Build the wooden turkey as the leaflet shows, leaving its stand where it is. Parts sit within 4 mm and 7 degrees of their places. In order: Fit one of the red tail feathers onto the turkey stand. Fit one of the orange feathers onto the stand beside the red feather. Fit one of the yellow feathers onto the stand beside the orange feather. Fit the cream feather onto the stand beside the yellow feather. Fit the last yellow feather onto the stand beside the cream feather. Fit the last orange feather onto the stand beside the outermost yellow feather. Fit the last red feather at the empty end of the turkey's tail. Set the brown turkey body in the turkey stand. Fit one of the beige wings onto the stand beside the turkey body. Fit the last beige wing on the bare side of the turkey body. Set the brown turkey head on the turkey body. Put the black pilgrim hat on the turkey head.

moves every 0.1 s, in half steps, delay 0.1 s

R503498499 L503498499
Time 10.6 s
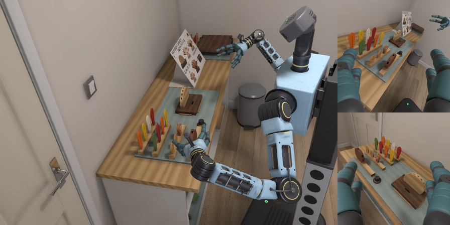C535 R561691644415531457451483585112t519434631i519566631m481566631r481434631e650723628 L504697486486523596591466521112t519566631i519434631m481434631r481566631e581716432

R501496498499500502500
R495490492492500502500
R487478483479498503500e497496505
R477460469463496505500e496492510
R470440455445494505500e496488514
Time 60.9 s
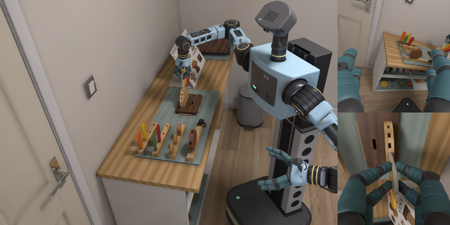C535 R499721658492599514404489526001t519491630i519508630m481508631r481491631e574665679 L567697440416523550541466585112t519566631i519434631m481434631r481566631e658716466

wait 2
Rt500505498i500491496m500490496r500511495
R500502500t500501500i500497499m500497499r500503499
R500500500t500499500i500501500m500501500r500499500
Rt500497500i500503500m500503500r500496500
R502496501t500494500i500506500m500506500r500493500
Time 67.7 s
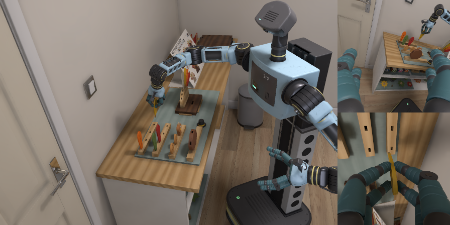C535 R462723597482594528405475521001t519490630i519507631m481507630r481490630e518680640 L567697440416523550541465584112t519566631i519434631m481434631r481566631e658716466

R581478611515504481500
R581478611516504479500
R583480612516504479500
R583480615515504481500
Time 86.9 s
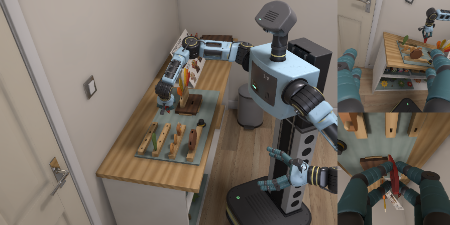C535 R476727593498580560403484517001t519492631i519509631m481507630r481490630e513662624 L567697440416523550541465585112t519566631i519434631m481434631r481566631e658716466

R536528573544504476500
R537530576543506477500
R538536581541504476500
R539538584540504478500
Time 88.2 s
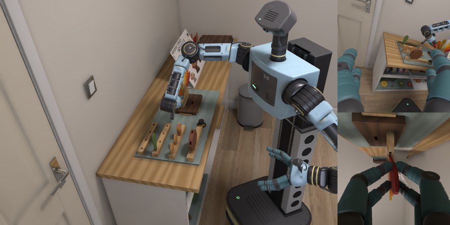C535 R488737618516545588402500518001t519492631i519509631m481507630r481490630e512668623 L567697440416523550541465585112t519566631i519434631m481434631r481566631e658716466

R504502509496494502500
R507504512493490503500
R508506514
R508506514
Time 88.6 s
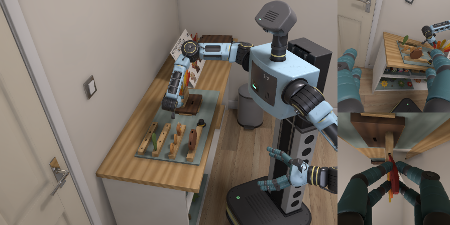C535 R488737619513547587401500515001t519492631i519509631m481507630r481490630e513667624 L567697440416523550541465584112t519566631i519434631m481434631r481566631e658716466

R505506515
R505506515
R505508515
R506508513
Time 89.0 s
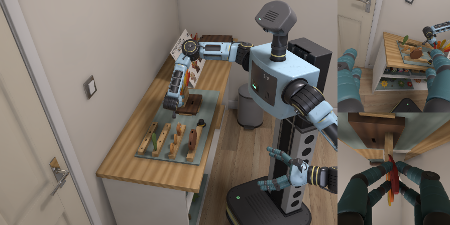C535 R489738621512548587401499514001t519492631i519509631m481507630r481490630e513667627 L567697440416523550541465585112t519566631i519434631m481434631r481566631e658716466

R506508513
R505506515
R505506515
R505508515
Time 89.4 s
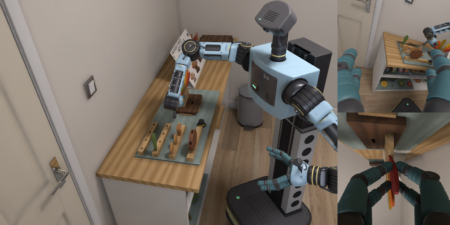C535 R489740623512548587401499513001t519492631i519509631m481507630r481490630e514667628 L567697440416523550541466585112t519566631i519434631m481434631r481566631e658716466

R505508515
R506508513
R505504510
hold
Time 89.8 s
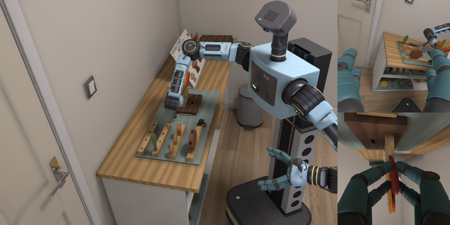C535 R490741625512548587401499514001t519492631i519509631m481507630r481490630e514668630 L567697440416523550541466585112t519566631i519434631m481434631r481566631e658716466

hold
hold
Rt500508497i500487494m500489495r500512495
Rt500503499i500494498m500495498r500505498
R501500503t500499500i500501500m500501500r500499500
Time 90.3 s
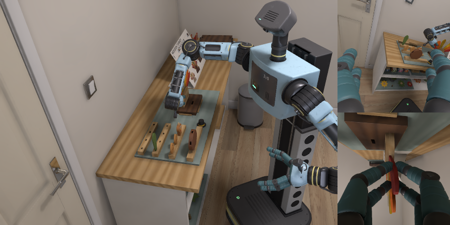C535 R490741625512548587401499513001t519492631i519509631m481507630r481490630e514668630 L567697440416523550541465585112t519566631i519434631m481434631r481566631e658716466

Rt500497500i500503500m500503500r500497500
R500498500t500495500i500505500m500505500r500495500
R499496497t500484500i500514500m500515500r500485500
R497490486t500482500i500517500m500518501r500482501
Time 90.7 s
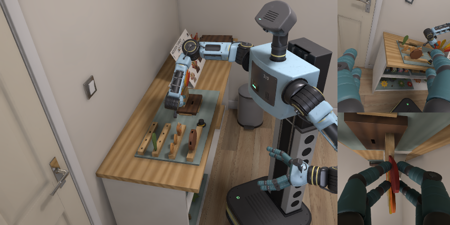C535 R490741625512548587401499514009t519488631i519513631m481511631r481486630e514668630 L567697440416523550541466585112t519566631i519434631m481434631r481566631e658716466

R493482474t500486500i500513500r500488501
R491464454492500505500m500509500r500494500
R490448437485498509500
R492430419473498513500
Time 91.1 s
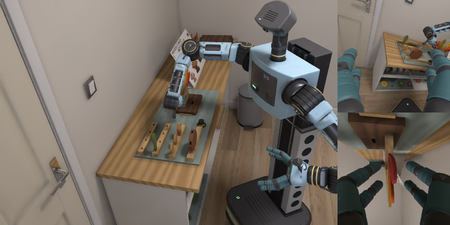C535 R489737620511550586401499514039t519472631i519527631m481527631r481472631e514667628 L567697440416523550541465585112t519566631i519434631m481434631r481566631e658716466

R494420406465498518500e507448497
R497418401459500519500
R498424402457500520500
R500434403454500520500e510448495
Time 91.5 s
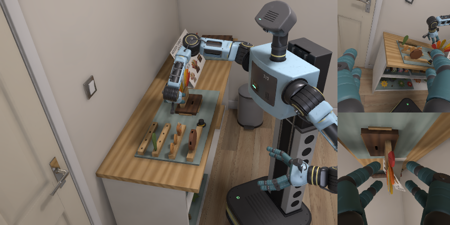C535 R487725605504566575401492513040t519472631i519528631m481528631r481472631e514660627 L567697440416523550541465585112t519566631i519434631m481434631r481566631e658716466

R499446405453498522500e512448493
R500460403453498522500
R502474400453498522500
R503490398453498522500
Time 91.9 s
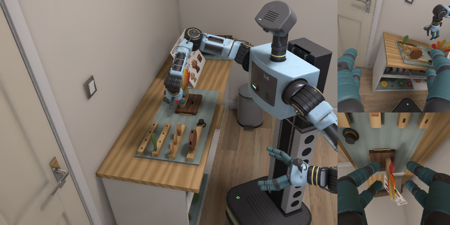C535 R487717588495583556403483516040t519472631i519528631m481528631r481472631e516652627 L567697440416523550541466585112t519566631i519434631m481434631r481566631e658716466

R504506396453498522500
R504522393453500522500
R506534390453500522500
R507548388454498520500
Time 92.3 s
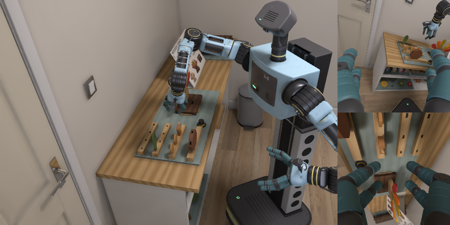C535 R487719571483593533405476520040t519472631i519528631m481528631r481472631e516652625 L567697440416523550541465585112t519566631i519434631m481434631r481566631e658716466

R507558388457498520500
R506556404464498515500
R505548425474498512500
R503530454
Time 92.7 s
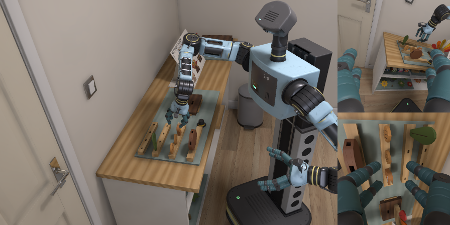C535 R487727553474596513408471525040t519472631i519528631m481528631r481472631e514656620 L567697440416523550541465585112t519566631i519434631m481434631r481566631e658716466

R502518478
hold
hold
R502500501498500499500
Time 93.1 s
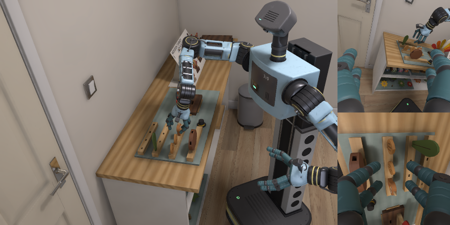C535 R488730548472595508408470526040t519472631i519528631m481528631r481472631e513658617 L567697440416523550541465585112t519566631i519434631m481434631r481566631e658716466

hold
hold
hold
B496501500
B483502500
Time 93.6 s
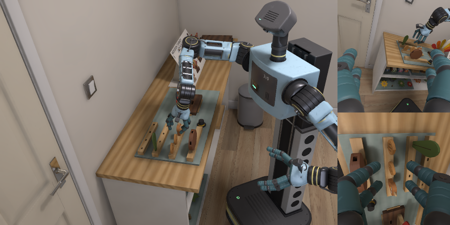C535 R488730548472596508408471526040t519472631i519528631m481528631r481472631e513659617 L567697440416523550541465585112t519566631i519434631m481434631r481566631e658716466

B468504500
B459506500
R513492506 B460506500
B470504500
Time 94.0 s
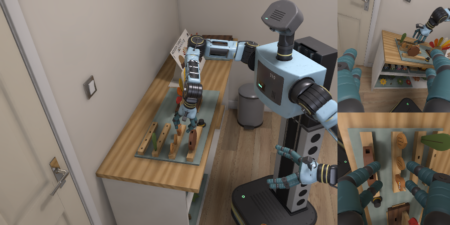C535 R499730551472596508408471526040t519472631i519528631m481528631r481472631e524658620 L578697442416523550541466585112t519566631i519434631m481434631r481566631e670716469

B486502500
hold
hold
hold
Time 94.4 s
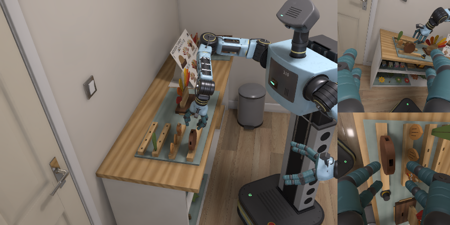C535 R508730552472596508408471526040t519472631i519528631m481528631r481472631e533659621 L587696444416523550541466585112t519566631i519434631m481434631r481566631e677716469

hold
hold
hold
hold
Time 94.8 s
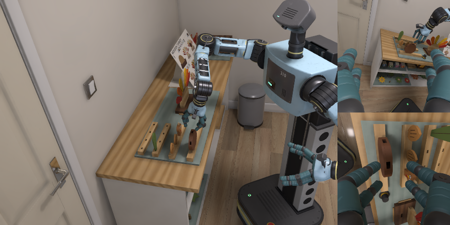C535 R507730552472596508408471526040t519472631i519528631m481528631r481472631e532659621 L587697444416523550541466585112t519566631i519434631m481434631r481566631e677716470

hold
R501500503
hold
hold
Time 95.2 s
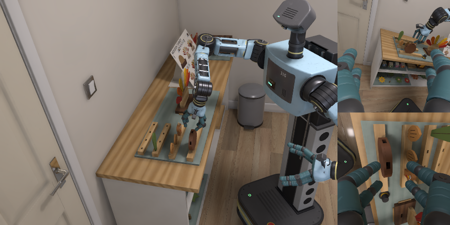C535 R507730552472596508408471526040t519472631i519528631m481528631r481472631e532659621 L586697444416523550541465584112t519566631i519434631m481434631r481566631e677716469

hold
hold
R501514503t500505500i500494500m500495500r500505500
R501532503501500503500
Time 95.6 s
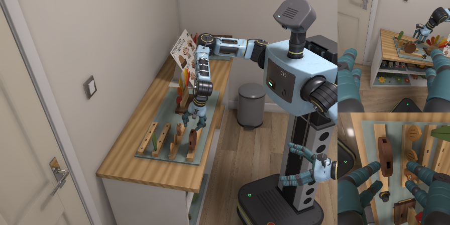C535 R507730552472596508408471526040t519472631i519528631m481528631r481472631e532659621 L586697444416523550541465585112t519566631i519434631m481434631r481566631e677716469

R498552503t500505500m500495500
R498566503t500505500i500494500m500495500r500505500
R499568502501500503500t500505500i500494500m500495500r500504500
R501562503t500505500i500494500m500495500r500504500
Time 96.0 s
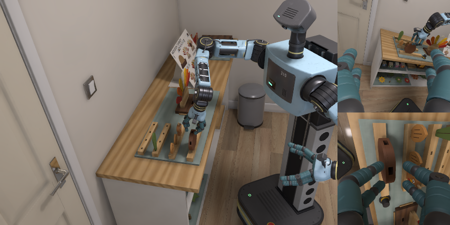C535 R506738552471595509408470526026t519478631i519521631m481522631r481478631e532662620 L586697444416523550541465585112t519566631i519434631m481434631r481566631e677716469

R501546503t500505500i500494500m500495500r500504500
R501530503t500505500i500494500m500495500r500504500
Rt500500499i500499500m500495500r500504500
Rt500499500m500499500r500501500
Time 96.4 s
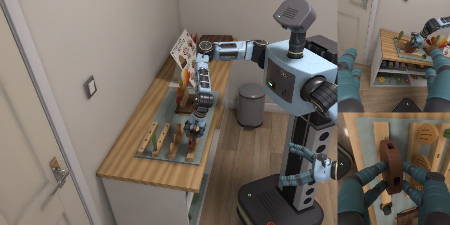C535 R506746552470595509409469526018t519483632i519517632m481518631r481482631e531666618 L586697444416523550541465585112t519566631i519434631m481434631r481566631e677716469

Rt500512495i500480491m500482493r500516494
Rt500525489i500464479m500467481r500532482
Rt500532481i500455466m500457468r500542469
Rt500531482i500456467m500459469r500541470
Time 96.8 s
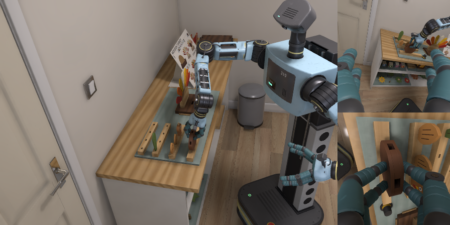C535 R506746552471595509408469526014t519484630i519515631m481515631r481484630e531667618 L586697444416523550541465585112t519566631i519434631m481434631r481566631e677716469

Rt500530483r500540472
R501498503m500459469
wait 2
R501488503e501486498
R501474503
R501458503
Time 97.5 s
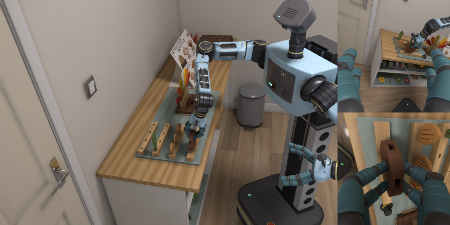C535 R506746552471595509408469526014t519485630i519515631m481515631r481485630e531666618 L586697444416523550541465585112t519566631i519434631m481434631r481566631e677716469

R501444506
R500436522
R504434543500500500500
R506442577
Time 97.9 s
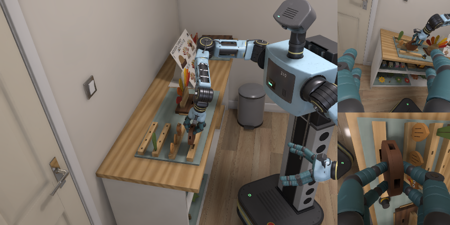C535 R506737554470595508409469526013t519485630i519515631m481515630r481485630e532662621 L586697444416523550541465584112t519566631i519434631m481434631r481566631e677716469

R507456611499500497500e528478608
R509474634
R512488645500500496500
R511498647500500496500
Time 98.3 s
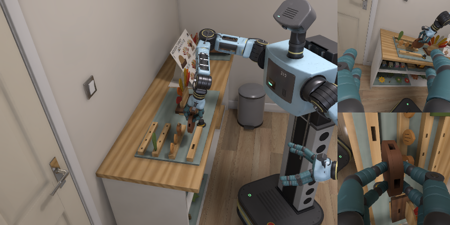C535 R507730570471595508408470526013t519485630i519515631m481515630r481485630e535659636 L586697444416523550541465584112t519566631i519434631m481434631r481566631e677716469

R511504650500500496500
R511508650500500496500
R513512648500500496500
R513516648500500496500
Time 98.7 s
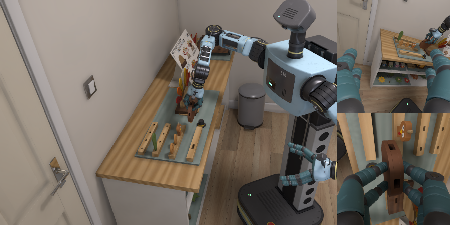C535 R509731594473596507407472526013t519485630i519515631m481515630r481485630e547662658 L586697444416523550541465584112t519566631i519434631m481434631r481566631e677716469

R510516648500500496500
R508518647500498496500
R508518647500498496500
R508520647500500496500
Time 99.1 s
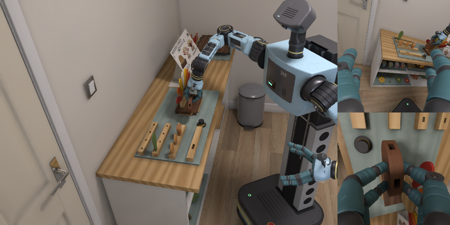C535 R510734617475597506407475525013t519485630i519515631m481515630r481485630e565670674 L586697444416523550541466584112t519566631i519434631m481434631r481566631e677716469

R508520647500500496500e611548535
R508522647t500528484
R509524639500500496500
R509526617
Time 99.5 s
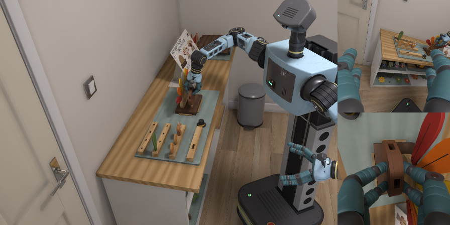C535 R510737641477597505406477525013t519485630i519515631m481515630r481485630e583677681 L586696444416523550541466584112t519566631i519434631m481434631r481566631e677716469

R507522590
R503516554
R502508527
hold
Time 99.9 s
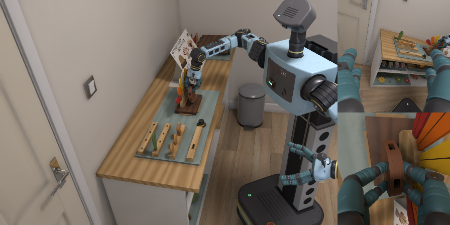C535 R511740654479598505406478525013t519485630i519515631m481515630r481485630e592681683 L586696444416523550541466585112t519566631i519434631m481434631r481566631e677716470

hold
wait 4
R501498498
hold
hold
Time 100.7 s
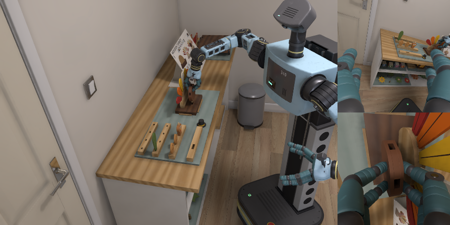C535 R511741655479598506406478525013t519485630i519515631m481515630r481485630e592681683 L586697444416523550541466585112t519566631i519434631m481434631r481566631e677716470

R502502497501500503500
R502506497501500506500
R505510496502502508500
R504512498
R503512499
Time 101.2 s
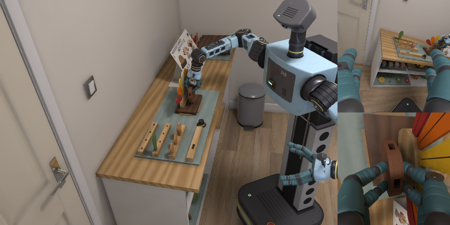C535 R511742655477597506406476525013t519485630i519515631m481515630r481485630e593681683 L586697444416523550541466585112t519566631i519434631m481434631r481566631e677716470

R503514499
R500514500
R501514498
R502514501
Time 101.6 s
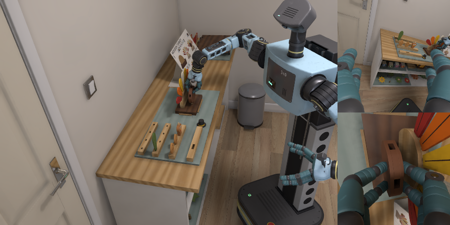C535 R511744654475597507407474526013t519485630i519515631m481515630r481485630e594681683 L586697444416523550541466585112t519566631i519434631m481434631r481566631e677716470

R502514501
R502514501
R500514500
R501512498
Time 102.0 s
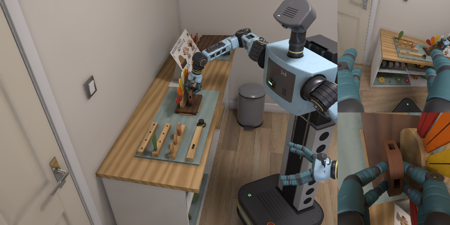C535 R511746654475597507407474526013t519485630i519515631m481515630r481485630e593680683 L586697444416523550541466585112t519566631i519434631m481434631r481566631e677716470

R501508498e500506500
hold
hold
Rt500528485i500456466m500459468
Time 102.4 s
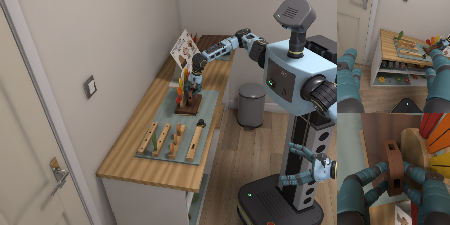C535 R512748654475597507407474526013t519485630i519515631m481515630r481485630e593681683 L586697444416523550541466585112t519566631i519434631m481434631r481566631e677716469

hold
Rt500527486i500458468m500460470r500538474
Rt500514495i500477489m500478489r500521491
R500502500501500503500t500499500i500501500m500501500r500499500
R502500501501500506500t500498500i500503500m500503500r500498500
R503500499504500509500t500496500i500504500m500504500r500496500
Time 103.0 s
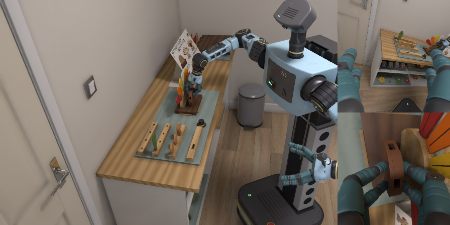C535 R511748654474596507407473526017t519484630i519517631m481516631r481483630e593681683 L586697444416523550541466585112t519566631i519434631m481434631r481566631e677716469

R503498499502500511500
R503494499503500514500
R503486499503500514500i500503500m500502500
R503474499502500511500t500499500m500502500
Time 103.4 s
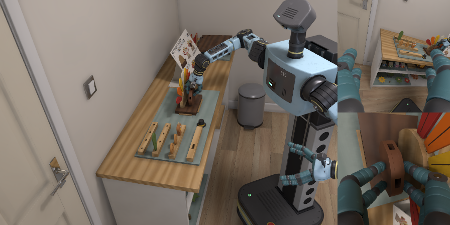C535 R512747654468594509409467525023t519480630i519519631m481519631r481480630e596682683 L586697444416523550541466585112t519566631i519434631m481434631r481566631e677716469

R500466486t500498501r500499501
R498464463r500498501
R495466430503500499500m500501501
R493468399
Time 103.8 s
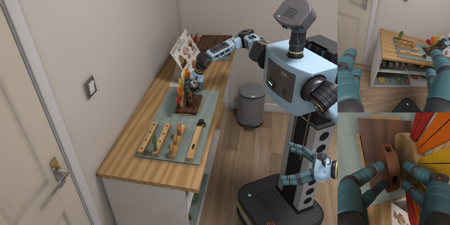C535 R511742649465593510410464525027t519478631i519522631m481521631r481479631e595681683 L586696444416523550541466585112t519566631i519434631m481434631r481566631e677716469

R492472379504500498500m500501500
R489474368504500498500
R490478363505500496500
R488480362505500496500
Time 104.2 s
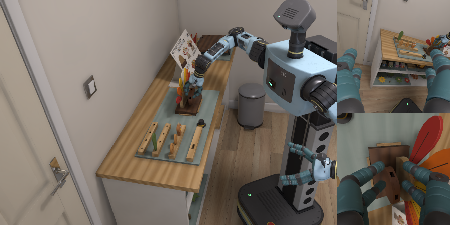C535 R510738632466593512410464524027t519478631i519522631m481522631r481478631e583677681 L586697444416523550541466585112t519566631i519434631m481434631r481566631e677716469

R485482360505500496500e354438421
R481486362505500496500e360436406
R472494366505500496500e369440388
R461504371505500496500
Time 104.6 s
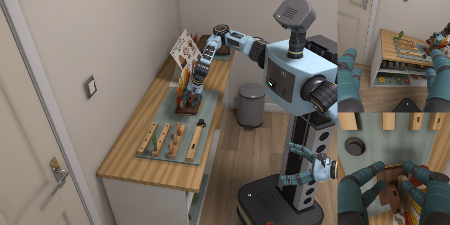C535 R507735610468594516409465523027t519478631i519522631m481522631r481478631e559668670 L586697444416523550541466585112t519566631i519434631m481434631r481566631e677716469

R451514372505500496500
R443524374
R439530376502500497500
R438532378502498497500
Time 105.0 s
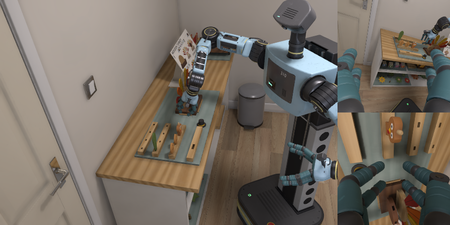C535 R498738589471594519408467523027t519478631i519522631m481522631r481478631e541662650 L586697444416523550541466585112t519566631i519434631m481434631r481566631e677716469

R439532380e453516361
R442532382503498499500e467524365
R451530395e478528375
R463526417
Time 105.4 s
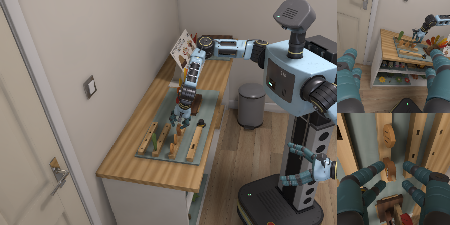C535 R489743570473594522408468522027t519478631i519522631m481522631r481478631e532664627 L586697444416523550541466585112t519566631i519434631m481434631r481566631e677716469

R477520447
R487512475
hold
hold
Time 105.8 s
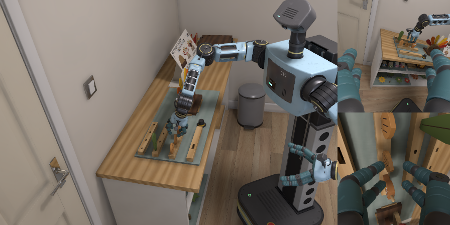C535 R485746561473594522408468522027t519478631i519522631m481522631r481478631e531668614 L586697444416523550541465585112t519566631i519434631m481434631r481566631e677716470

R501500503500500500500
hold
hold
R501518503t500506500i500494500m500496500r500505500
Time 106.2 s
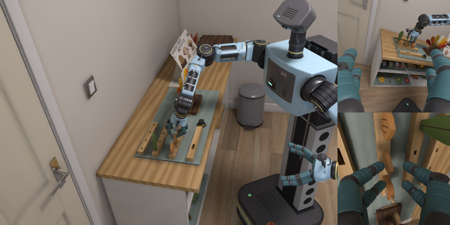C535 R485746560473594522408468522027t519478631i519522631m481522631r481478631e531668613 L586697444416523550541465584112t519566631i519434631m481434631r481566631e677716470

R500540504
R500558504t500506500m500496500r500505500
R500564504t500506500i500494500m500496501r500505500
R501552503t500506500i500494500m500496500r500505500
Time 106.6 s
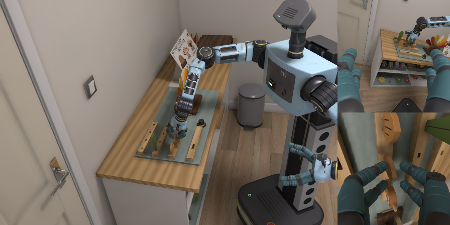C535 R484753561473594522408468522016t519484631i519517631m481518631r481483631e531671612 L586697444416523550541465585112t519566631i519434631m481434631r481566631e677716470

R501534503t500506500i500494500m500496500r500505500
R503518502t500506500i500494500m500495500r500505500
Rt500501500i500499500m500495500r500505500
Rm500495500r500505500
